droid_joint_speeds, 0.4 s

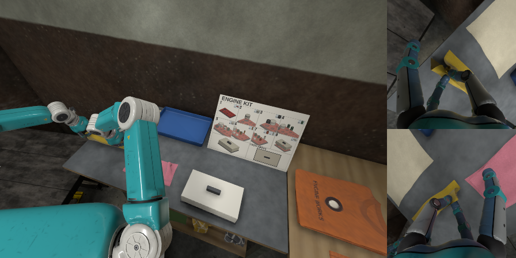R joints 121 25 -120 87 -76 55 104, 538 -73 82, 33 -16 -93, -84 41 -37, 0, tips 0 -7 125, 75 0 122, 0 6 127, -75 0 122. L joints 102 37 -103 72 -79 51 33, 631 113 79, 34 -16 -93, 87 -33 37, 1, tips 0 1 121, 75 0 122, 0 -14 121, -76 0 122. Torso joints 362. Base. Camera -53 -357 782, 68 -8 -72, -9 -100 3

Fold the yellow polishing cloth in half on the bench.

[0.10, -0.20, -0.15, 0.24, -0.20, -0.16, 0.50, 1.00, 0.000, 0.000, 0.000, 0.000, 0.000, 0.000, 0.000, 0.000, 0.000, 0.000, 0.000, 0.000, 0.02, 0.19, -0.19, 0.50, -0.37, -0.30, 0.45, 1.00, 0.000, 0.000, 0.000, 0.000, 0.000, 0.000, 0.000, 0.000, 0.000, 0.000, 0.000, 0.000, -0.003, 0.000, 0.000, 0.000]
